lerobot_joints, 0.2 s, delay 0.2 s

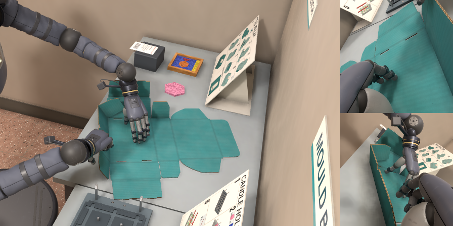R joints -6 41 7 117 85 -66 -47, 433 -237 831, 21 32 -93, 49 78 38, 46, tips 15 5 125, 15 88 126, 6 44 74, -10 40 66, -22 39 59. L joints 58 11 -68 71 71 -56 -28, 562 -81 775, 3 -3 -100, -24 97 -4, 96, tips 16 12 123, 20 -96 127, 5 -106 126, -12 -106 122, -28 -105 102. Torso joints 631. Base. Camera 375 -1282 1838, 21 76 -62, 98 -18 11
{"right_j1.pos": -5.6, "right_j2.pos": 40.6, "right_j3.pos": 7.4, "right_j4.pos": 116.9, "right_j5.pos": 85.4, "right_j6.pos": -66.1, "right_j7.pos": -46.9, "right_grip.pos": 48, "right_thumb_x.pos": 15.3, "right_thumb_y.pos": 4.6, "right_thumb_z.pos": 125.0, "right_index_x.pos": 15.0, "right_index_y.pos": 88.2, "right_index_z.pos": 126.0, "right_middle_x.pos": 6.1, "right_middle_y.pos": 43.6, "right_middle_z.pos": 73.9, "right_ring_x.pos": -10.0, "right_ring_y.pos": 40.3, "right_ring_z.pos": 65.6, "right_little_x.pos": -21.5, "right_little_y.pos": 39.4, "right_little_z.pos": 59.2, "left_j1.pos": 57.7, "left_j2.pos": 10.7, "left_j3.pos": -68.2, "left_j4.pos": 70.9, "left_j5.pos": 71.4, "left_j6.pos": -56.1, "left_j7.pos": -27.8, "left_grip.pos": 100, "left_thumb_x.pos": 16.0, "left_thumb_y.pos": 12.2, "left_thumb_z.pos": 122.9, "left_index_x.pos": 19.7, "left_index_y.pos": -96.1, "left_index_z.pos": 126.5, "left_middle_x.pos": 4.9, "left_middle_y.pos": -106.1, "left_middle_z.pos": 125.7, "left_ring_x.pos": -12.3, "left_ring_y.pos": -106.4, "left_ring_z.pos": 121.9, "left_little_x.pos": -28.2, "left_little_y.pos": -104.7, "left_little_z.pos": 101.9, "t1.pos": 630.6, "forward.pos": 0.0, "left.pos": 0.0, "turn_left.pos": 0.0}

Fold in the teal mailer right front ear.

{"right_j1.pos": 5.4, "right_j2.pos": 40.0, "right_j3.pos": 1.3, "right_j4.pos": 106.7, "right_j5.pos": 85.5, "right_j6.pos": -67.6, "right_j7.pos": -49.0, "right_grip.pos": 51, "right_thumb_x.pos": 15.3, "right_thumb_y.pos": 2.6, "right_thumb_z.pos": 124.0, "right_index_x.pos": 15.0, "right_index_y.pos": 90.2, "right_index_z.pos": 125.0, "right_middle_x.pos": 6.1, "right_middle_y.pos": 43.6, "right_middle_z.pos": 74.9, "right_ring_x.pos": -10.0, "right_ring_y.pos": 40.3, "right_ring_z.pos": 66.6, "right_little_x.pos": -21.3, "right_little_y.pos": 39.4, "right_little_z.pos": 59.2, "left_j1.pos": 57.5, "left_j2.pos": 8.5, "left_j3.pos": -70.0, "left_j4.pos": 65.7, "left_j5.pos": 71.6, "left_j6.pos": -57.7, "left_j7.pos": -29.7, "left_grip.pos": 87, "left_thumb_x.pos": 13.1, "left_thumb_y.pos": -3.6, "left_thumb_z.pos": 125.9, "left_index_x.pos": 20.9, "left_index_y.pos": -95.2, "left_index_z.pos": 126.2, "left_middle_x.pos": 5.9, "left_middle_y.pos": -88.1, "left_middle_z.pos": 128.7, "left_ring_x.pos": -12.9, "left_ring_y.pos": -106.0, "left_ring_z.pos": 121.8, "left_little_x.pos": -27.8, "left_little_y.pos": -104.7, "left_little_z.pos": 101.8, "t1.pos": 629.0, "forward.pos": 0.0, "left.pos": 0.0, "turn_left.pos": 0.0}
